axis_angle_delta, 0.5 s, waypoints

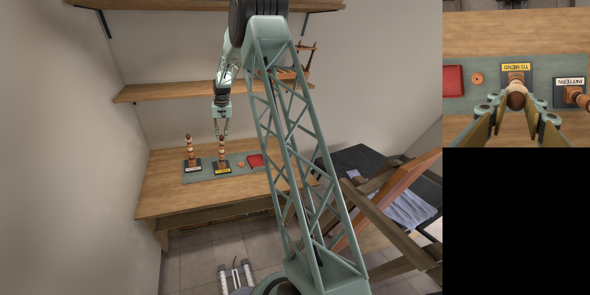R 909 -3 330, 0 0 -100, 19 98 0, 33. Base. Camera 64 191 934, 76 -17 -63, -22 -98 0

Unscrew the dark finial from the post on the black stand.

position: 0.0 0.0 0.0; rotation: 0.00 0.02 -1.00 13.1; gripper: 4.4
base: 0.0 0.0 0.0
